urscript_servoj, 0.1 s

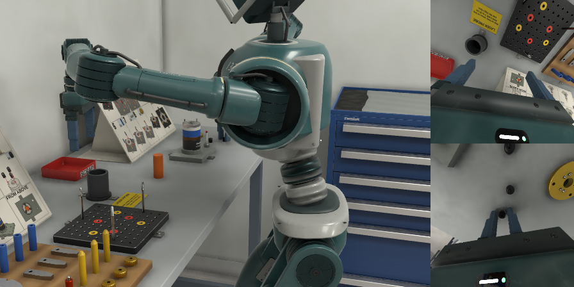R joints 33 112 -78 92 -67 50 -76, 198 -643 17, -1 0 -100, 76 -65 -1, 23. L joints 102 15 -94 82 -79 91 -113, 483 21 188, 0 0 -100, 0 100 0, 110. Torso joints 402. Base. Camera 28 1324 570, 10 -95 -28, -99 -10 1
servoj([0.5817, 1.9623, -1.3527, 1.6053, -1.1715, 0.8801, -1.3216]) # right
rq_move(203) # right
servoj([1.7734, 0.2622, -1.6342, 1.4396, -1.3758, 1.5863, -1.9669]) # left
rq_move(0) # left
set_torso([0.402])
set_base([0.000, 0.000, 0.0000])

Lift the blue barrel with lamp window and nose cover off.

servoj([0.5985, 1.9708, -1.3537, 1.6112, -1.1771, 0.8947, -1.3201]) # right
servoj([1.7733, 0.2629, -1.6344, 1.4408, -1.3762, 1.5856, -1.9666]) # left
